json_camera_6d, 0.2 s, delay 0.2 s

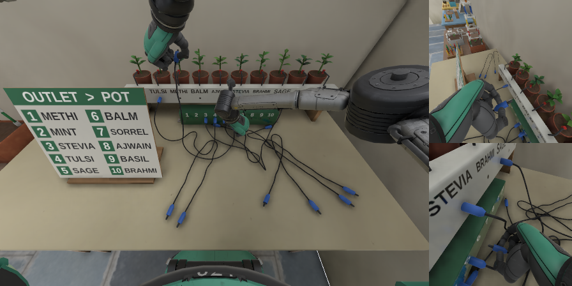R 82 -67 658, -26 23 94, 95 21 22, 2, tips 17 34 106, 20 57 109, 7 46 62, -10 43 56, -22 42 51. L -101 -225 404, 26 11 96, 97 -3 -26, 1, tips 19 -35 107, 19 -56 109, 7 -45 62, -10 -43 56, -22 -42 51. Base. Head 0 43. Camera 491, 0 -64 -77
{"right": {"position": [0.082, -0.067, 0.658], "rotation": [0.144, -0.951, 0.275, 0.954, 0.207, 0.216], "gripper": 0.002, "thumb": [0.017, 0.034, 0.106], "index": [0.020, 0.057, 0.109], "middle": [0.007, 0.046, 0.062], "ring": [-0.010, 0.043, 0.056], "little": [-0.022, 0.042, 0.051]}, "left": {"position": [-0.101, -0.225, 0.404], "rotation": [0.000, -0.993, 0.119, 0.966, -0.031, -0.258], "gripper": 0.001, "thumb": [0.019, -0.035, 0.107], "index": [0.019, -0.056, 0.109], "middle": [0.007, -0.045, 0.062], "ring": [-0.010, -0.043, 0.056], "little": [-0.022, -0.042, 0.051]}, "base": [0.000, 0.000, 0.000], "head": [0.001, 0.750]}

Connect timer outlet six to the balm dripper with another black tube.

{"right": {"position": [0.084, -0.082, 0.669], "rotation": [0.159, -0.944, 0.288, 0.950, 0.225, 0.214], "gripper": 0.000, "thumb": [0.019, 0.040, 0.103], "index": [0.020, 0.049, 0.105], "middle": [0.007, 0.046, 0.063], "ring": [-0.010, 0.043, 0.055], "little": [-0.021, 0.042, 0.051]}, "left": {"position": [-0.101, -0.225, 0.404], "rotation": [0.000, -0.993, 0.119, 0.965, -0.031, -0.259], "gripper": 0.000, "thumb": [0.020, -0.057, 0.094], "index": [0.023, -0.034, 0.090], "middle": [0.007, -0.045, 0.062], "ring": [-0.010, -0.043, 0.056], "little": [-0.022, -0.042, 0.051]}, "base": [0.000, 0.000, 0.000], "head": [0.000, 0.749]}
